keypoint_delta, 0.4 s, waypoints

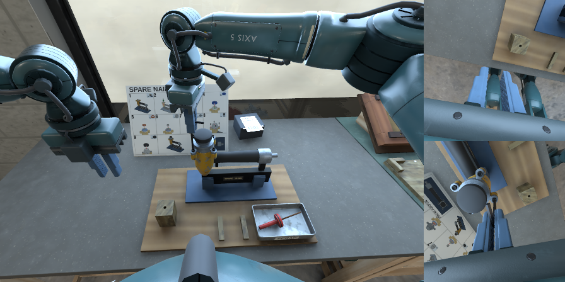R -50 276 356, 0 100 -1, -19 -1 -98, 4. L -218 304 242, 1 100 1, 100 -1 4, 19. Base. Head -3 42. Camera 592, 0 67 74, 100 0 0

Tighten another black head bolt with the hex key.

R498500502484500491519500508 L500500500 B500500500
